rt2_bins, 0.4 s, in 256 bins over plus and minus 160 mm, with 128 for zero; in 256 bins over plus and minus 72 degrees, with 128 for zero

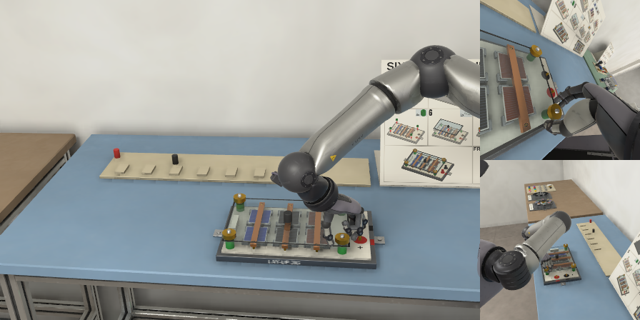R 420 -30 54, -1 -3 -100, -29 -96 3, 34, tips 12 15 104, 20 62 105, 5 62 105, -8 34 55. Base. Camera -166 706 694, 68 -57 -45, -66 -75 -5

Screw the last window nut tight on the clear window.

0 128 128 128 128 128 213 155 129 129 128 128 128 128 128 128 128 128 128 128 128 128 128
